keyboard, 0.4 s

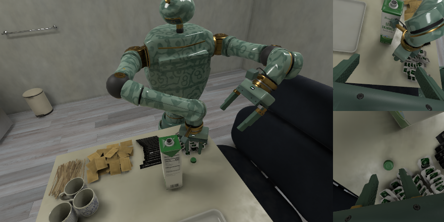R 74 560 494, 0 100 -1, -96 1 29, 42. L 195 355 453, -64 75 -13, -18 2 98, 110. Camera 633, -4 57 82, 100 8 0

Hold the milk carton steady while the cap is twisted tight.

R> f25
